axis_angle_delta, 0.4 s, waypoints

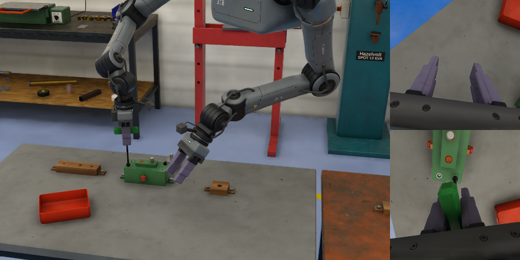R 340 -274 162, 0 0 -100, 47 88 0, 22. L 354 57 179, 62 -12 -78, -18 -98 0, 52. Base. Camera 1126 1268 971, -52 -75 -41, -82 57 0

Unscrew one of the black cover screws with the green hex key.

right position: 0.0 0.0 -0.2; rotation: -0.05 -0.15 0.99 0.2; gripper: 0.0
left position: 0.0 0.0 0.0; rotation: -0.19 -0.44 -0.88 0.1
base: 0.0 0.0 0.0
